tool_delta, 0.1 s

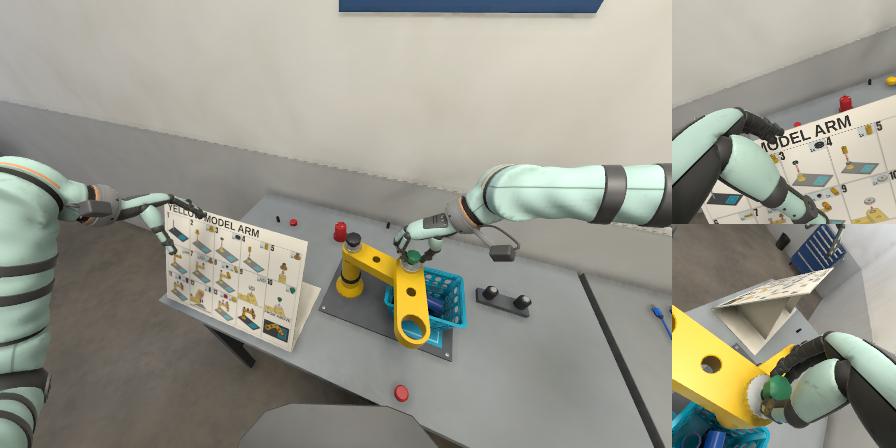R 160 370 283, 1 100 0, -95 1 32, 21, tips 12 23 104, 20 55 105, 5 58 105. L -297 321 312, 42 91 -5, -12 0 -99, 81, tips 13 10 103, 18 -89 104, 3 -90 105. Base. Head 2 40. Camera 631, 0 70 72, 100 0 0

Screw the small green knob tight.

R501500499500501542484t503519494i498489497m499489496 L500500500i500500500 B500500500
